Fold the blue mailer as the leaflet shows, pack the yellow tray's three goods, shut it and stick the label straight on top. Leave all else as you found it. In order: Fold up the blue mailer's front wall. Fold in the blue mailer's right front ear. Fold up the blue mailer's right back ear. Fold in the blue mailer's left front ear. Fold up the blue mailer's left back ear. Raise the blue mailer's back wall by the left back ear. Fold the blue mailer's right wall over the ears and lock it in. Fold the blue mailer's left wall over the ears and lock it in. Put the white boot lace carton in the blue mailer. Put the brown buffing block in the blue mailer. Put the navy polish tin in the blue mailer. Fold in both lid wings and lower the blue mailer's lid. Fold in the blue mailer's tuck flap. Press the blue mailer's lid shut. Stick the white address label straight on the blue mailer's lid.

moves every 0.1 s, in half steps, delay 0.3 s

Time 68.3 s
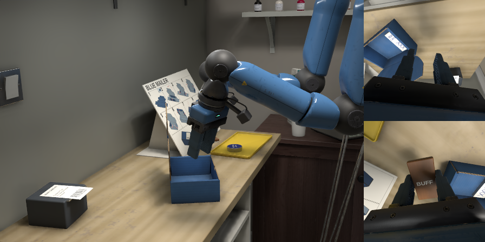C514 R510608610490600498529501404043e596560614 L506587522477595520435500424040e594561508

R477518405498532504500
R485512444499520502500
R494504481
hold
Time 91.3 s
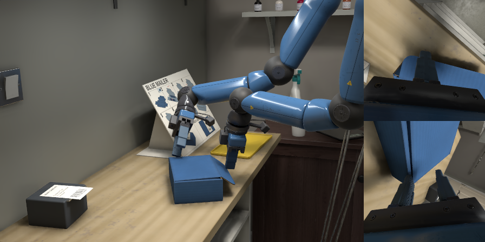C514 R493609595483558420528425440045e576552624 L533625588487596525501526403000e596561518

hold
L483498502500496500500
L472490505499492502500
L459466505501492503500
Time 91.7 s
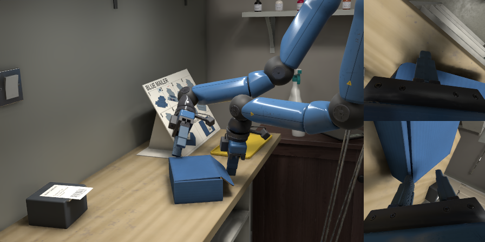C514 R493609595483558420528425440045e576552624 L533626588488596525501526403000e596561518

L448442503
L451440503
L459452500
L451474498
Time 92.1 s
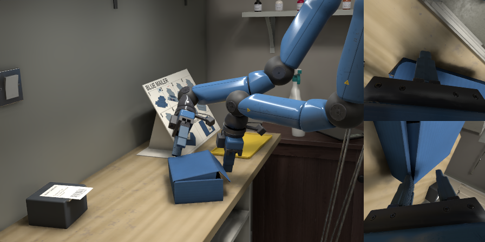C514 R493609595483558420528425440046e576552624 L527618588487596524506525403000e593560520

R504530493505500498500 L443494496
R507536488531496510500
R510542482555492524500 L486502501
R512546482564492528500 L499498502
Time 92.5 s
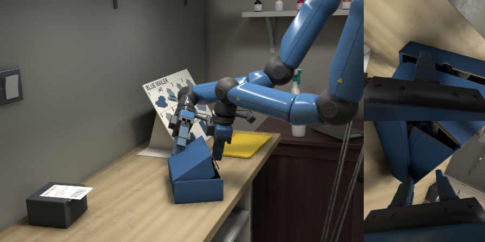C514 R493609595483559421529426439045e577552624 L519614588487596525506526403000e588559523

R510546485563496527500 L506496501
R508544489555500525500 L518496496500500509500
R508542493549500522500 L529494489497500519500
R507540495546498521500 L540488460496500537500
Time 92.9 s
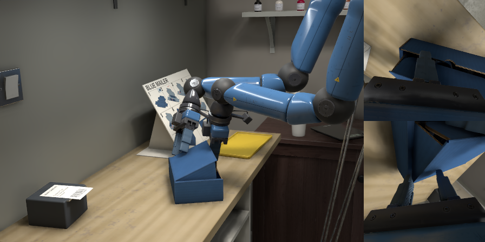C514 R494611593471582451542466416049e590558616 L521614588487596525505526404000e589559522

R507538495539498517500 L543480426494500552500
R505532496522500510500 L533474395495500559500
L518472389494500556500
L504482429497500535500
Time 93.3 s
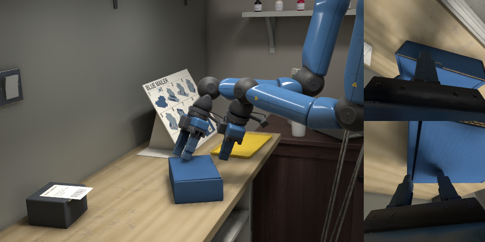C514 R495613592455588482545505411049e600561612 L529611579463590522499524403000e606562508

L496494475
L493500496499500502500
hold
R505530498504500497500
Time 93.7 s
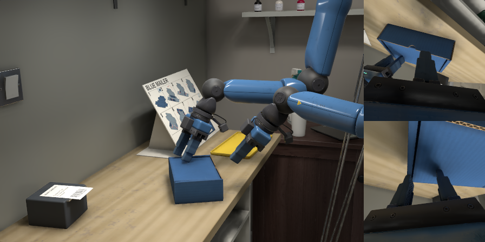C514 R495613592454587484545507411048e600561612 L532607564440577521493521403000e621560493

hold
L496500498
L499500497
hold
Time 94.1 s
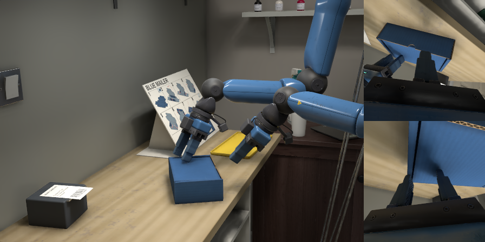C514 R495613592454587483545506411048e600561612 L532607564440577521493521402000e621560492

hold
R505496498 L503478445516486495522
R503460499505504496460 L505456391534472491500
R490420506504522484460 L479452388541464495500
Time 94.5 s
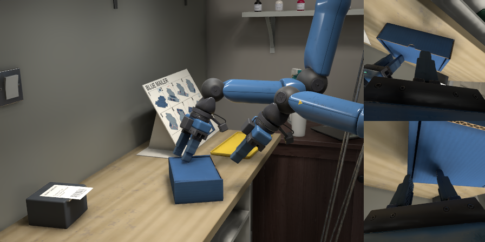C514 R495613592455588483545506411049e600561612 L533606562440577521494522403000e621560492

R490402515504540468460 L442456411543460501500
R487400523503548461460 L402468442541466504500
R485408524503546461465 L372478466538474510500
R486444517502530476500 L358482477539478512500
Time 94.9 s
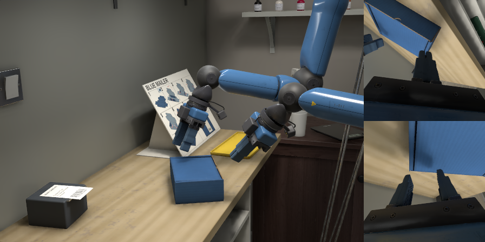C514 R494599593465593491531503405035e592559611 L527597542437573528518548414016e637557494

R493482505500512491500 L358482477539482512500
L363482475536488513500
R505498498 L368480475534490512500
L368480478535490510500
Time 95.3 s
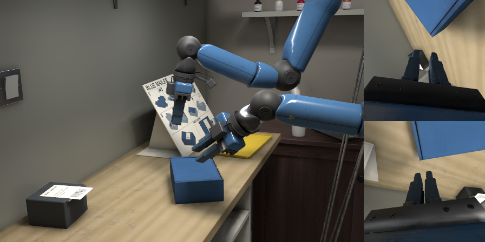C514 R491587597481598498509500400001e578553609 L497593536427558536526572436022e620562506

L366480479536490509500
L361484479536490506500
L362490477534488500500
L380512466533484493500
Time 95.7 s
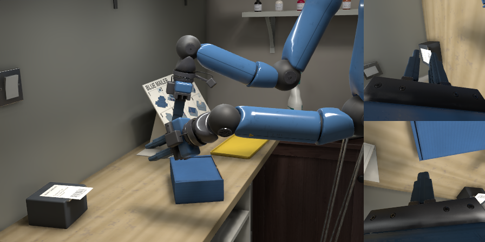C514 R492586596481598498509500400000e578553609 L464587531420539545524590464022e594561507

L400532454530482487500
L440528465520488488500
L482512488
L502504501501498498500
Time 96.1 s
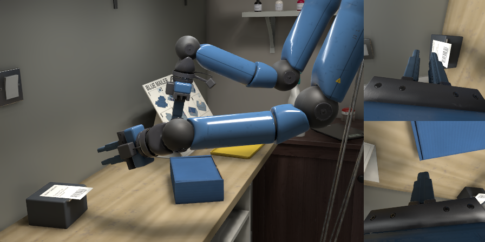C514 R492587596481598498509500400000e578553609 L441590524417533544531594487022e568553504

hold
hold
hold
hold
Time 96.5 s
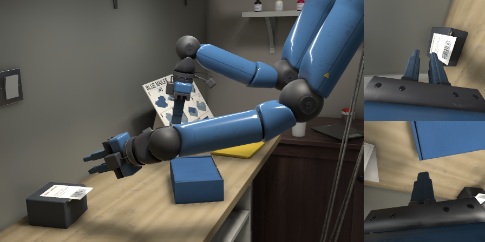C514 R492586596481598498509500400000e578553609 L438591522416534544533594491022e564551503

L501502503
R498502499 L503502504
hold
hold
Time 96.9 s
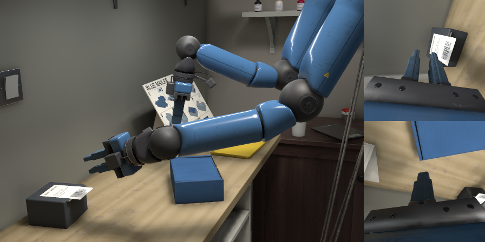C514 R492587596481598498509500400000e578553609 L438592522417534544533594491022e564551503

hold
hold
R500502500 L500502500
R500514500e500514500 L500512500e500514500
R500530500e500532500 L502528501e500532500
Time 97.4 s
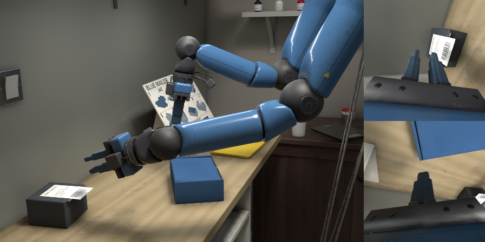C514 R492587596481598498509500400000e578553609 L438592523417534544533594491022e564552503

R500542500e500542500 L502544501e500540500
R500550500e502542501 L500552500e496538500
R500546500e502540501 L498546499e496538500
R500540500e500540500 L500538500e498540499
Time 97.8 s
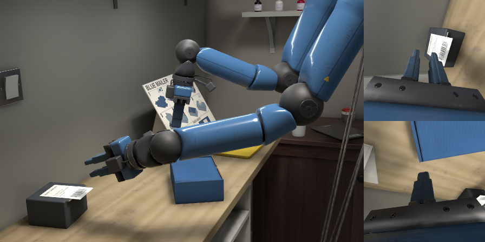C514 R492592596481598498509500400000e578559609 L439596523417534544533594491022e564557503

R502536501e500540500 L500536500e500540500
R502530501e498538499 L502530501e503542499
R500516500e496526500 L500514500e504532500
hold
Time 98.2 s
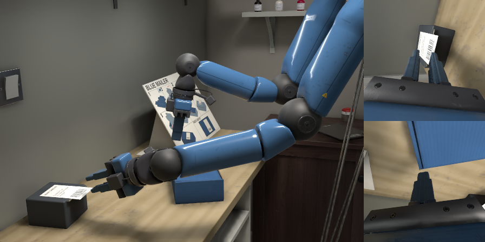C514 R492603596481598498509500400000e578568609 L438608523417534544533594491022e564566503

hold
hold
hold
L486508508504508509500
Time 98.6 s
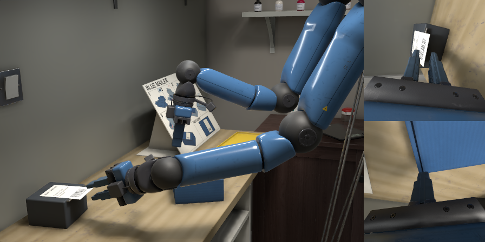C514 R491605596481598498509500400000e578571609 L438610523417534544533594491022e564570503

L471516516507514516500
R500500500 L468514512507508513500
L475508509
L489504508
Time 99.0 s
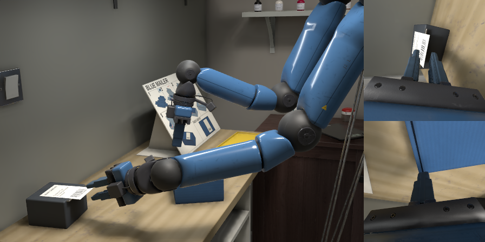C514 R492605596481598498509500400000e578571609 L435611525417527549527596492022e558565503

hold
L502498501
L500498500500500500478
L500500500
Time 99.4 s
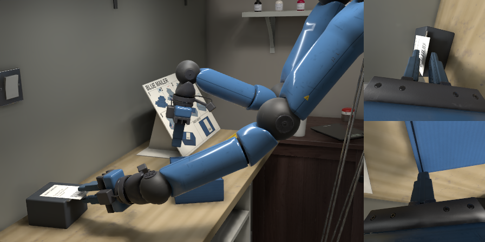C514 R491605596481598498509500400000e578571609 L432612526417525550525597494022e551561502

hold
hold
hold
hold
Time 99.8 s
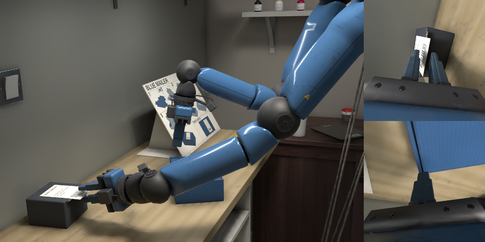C514 R492605596481598498509500400000e578571609 L432612526417525550525597494015e551561502

hold
hold
L512498495
L524480490499498497500
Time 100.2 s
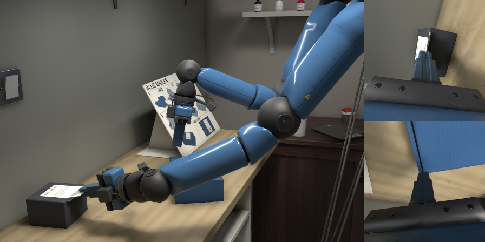C514 R492605596481598498509500400000e578571609 L432611526417523550523597494000e551561502

L542460498498490508500
L554442514496482523500
L568448526497480526500
L586470543499478518500
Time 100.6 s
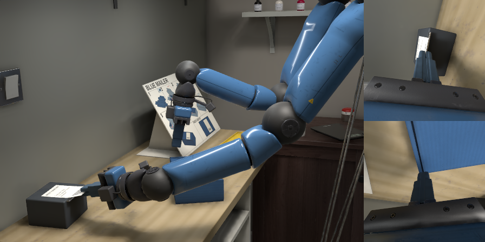C514 R491605596481598498509500400000e578571609 L436607525415522547522597493000e562568503

L600492555503480511500
L606500556505482507500
L606500556503484506500
L608500557503486504500
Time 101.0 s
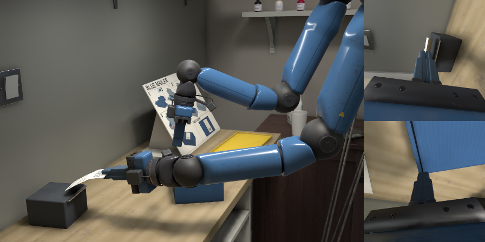C514 R492605596481598498509500400000e578571609 L452600532407511534510599495000e588578508

L608500557504488502500
L606498556504492502500
L604496555504496502500
L603498557504498502500
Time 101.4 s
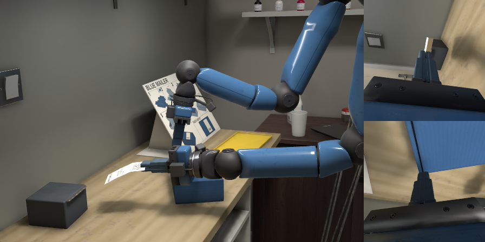C514 R492605596481598498509500400000e578571609 L478601545403508522508600499000e609580506

L603502557504500502500
L602504559502504501500
L589510567
L557528584500498500500
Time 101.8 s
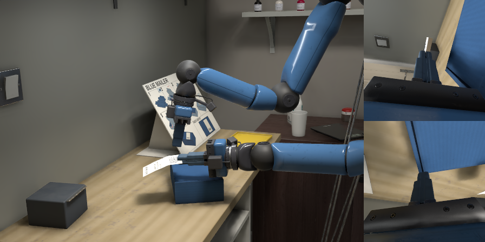C514 R492605596481598498509500400000e578571609 L499601555402507520507600501000e620579497

L526536582497496501500
L506522551
hold
hold
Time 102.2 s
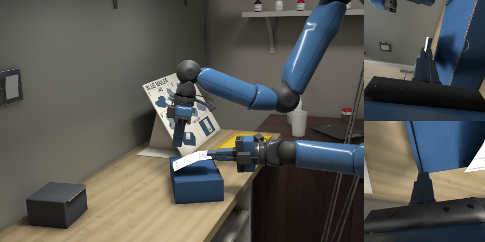C514 R492605596481598498509500400000e578571609 L516605570402506520506600501000e614580496

hold
hold
hold
hold
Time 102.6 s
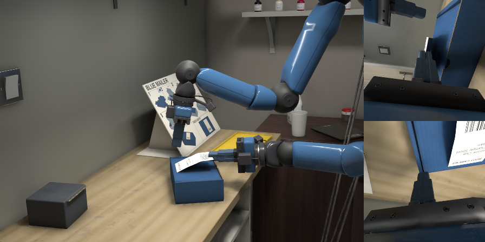C514 R492605596481598498509500400000e578571609 L516606574402506519506600500000e613580498

L500498500
hold
hold
R510500448501500498500 L501512503500498500500
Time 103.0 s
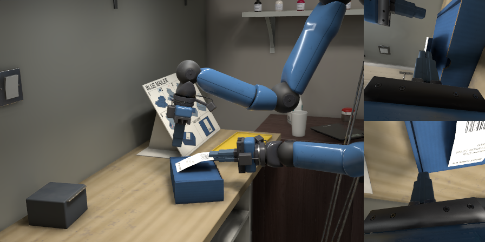C514 R492605596481598498509500400000e578571609 L516606574402506519506600500000e613580497

R521508400500500496500 L501524507500496500500
R521530391501502494500 L500524504
R516550408 L500520500
R508548448
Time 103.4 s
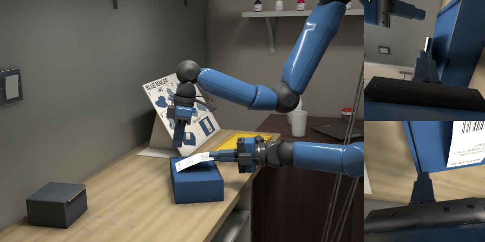C514 R494606585483598498509500400000e578571605 L516609575402506518506600500000e612580499

R502534483 L500500500501500498510
R500518500498500499500 L501496503501500498508
L501498503
hold
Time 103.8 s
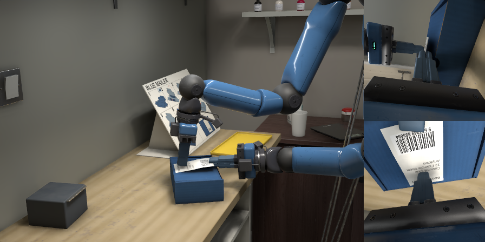C514 R495614573485599500508501400000e578570600 L516611575402506518506600501000e612580500

hold
hold
L503500499
L521498495
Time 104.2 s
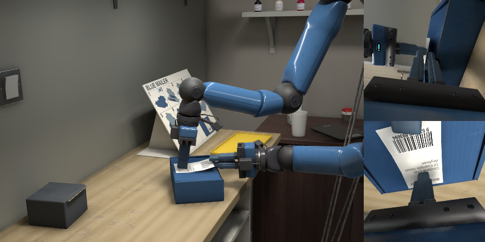C514 R496615573485599499508500400000e578570600 L516611575402507518507600501007e612580500

R504508502 L539494487
R514490503 L535484465
R531474506 L522474439
R541482504 L516468429
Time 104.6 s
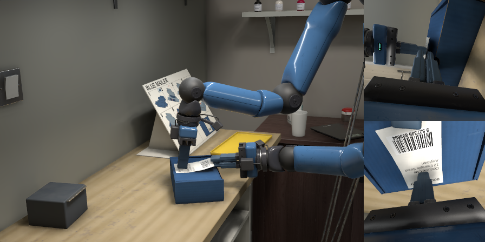C514 R496614573485599499508500400000e578570600 L521610574402507518507600501007e613580496

R545510504 L517466427499500502540
R529524505 L516468429499500502540
R514522503 L514468428499500502540
R517492502 L514470428500500500540
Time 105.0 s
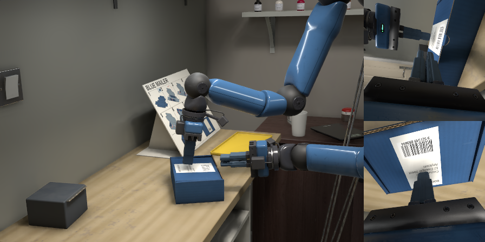C514 R502612573485599499508500400000e585574602 L524605561402507518507600501007e622576483

R530470503 L513472434500498500537
R539482503 L509482459
R544512503
R529528505
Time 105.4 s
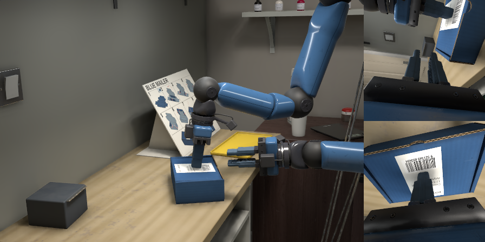C514 R508612574485599499508500400000e589575603 L528597544402507518507600500042e634570474

R510528503
R500518500
hold
hold
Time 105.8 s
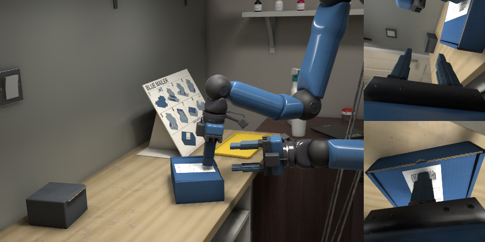C514 R515615575485599499508500400000e595577605 L529597542402507517507600500050e636569474

hold
hold
L495500497
hold
hold
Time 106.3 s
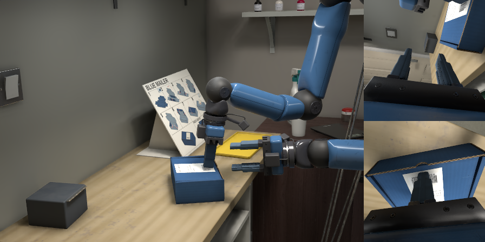C514 R515615575485599499508500400000e595577605 L528597542402507517507600500050e636569474

R498512499
hold
R498508499
R498484499
R498456508499500502540
R492440552499500511540
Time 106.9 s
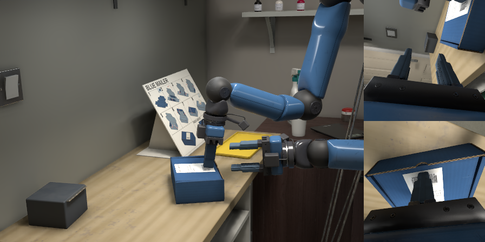C514 R515615575485599499508500400000e595577605 L528597542402507517507600500050e636569475

R486444600498500520540
R486450622499500522540
R486454618499500522540
R490472572499500513531
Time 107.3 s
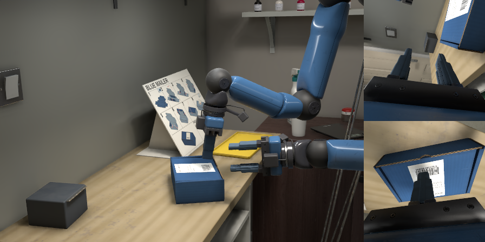C514 R513606582480598498508500400000e597578608 L528597541402507517507600500050e636569474

R496492523
hold
hold
hold
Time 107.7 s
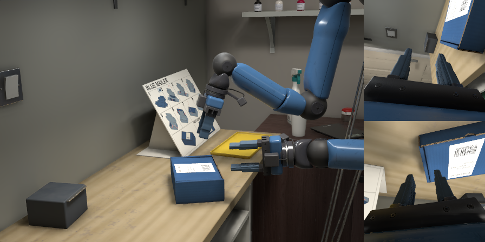C514 R512598602468595497508500400050e601579612 L528597542402507517507600500050e636569475

hold
R501498503 L503498504
R501498503 L503498504
L502500501
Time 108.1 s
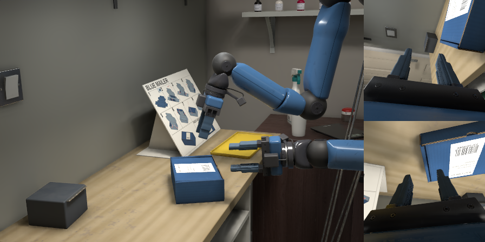C514 R512598602468595498508500400050e601579612 L528597542402507517507600500050e636569474

hold
hold
R502500501
hold
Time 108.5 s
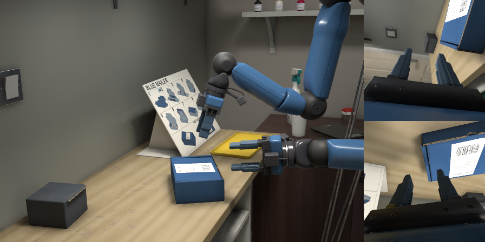C514 R512598602468595498508500400050e601579612 L528597542402507517507600500050e636569474

hold
hold
hold
hold
